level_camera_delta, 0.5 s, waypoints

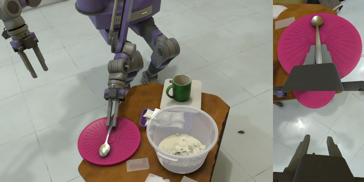R -401 605 879, 22 96 -16, -58 0 -81, 40. L -162 835 819, -14 55 -82, -99 0 17, 13. Camera 1172, -5 64 77, 100 7 0

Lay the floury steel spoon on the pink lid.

R500500500 L500509500501500500491
